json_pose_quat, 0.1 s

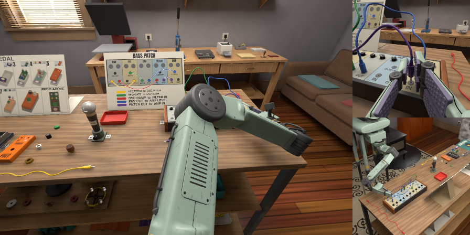R 819 -336 950, 95 29 -9, 29 -96 0, 10. Base. Head -4 36. Camera 243 -6 1336, 81 -6 -59, -7 -100 0
{"arm": {"position": [0.819, -0.336, 0.950], "rotation": [0.099, -0.729, -0.110, -0.668], "gripper": 0.010}, "base": [0.000, 0.000, 0.000], "head": [-0.070, 0.628]}

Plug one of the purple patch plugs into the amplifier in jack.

{"arm": {"position": [0.819, -0.336, 0.945], "gripper": 0.000}}
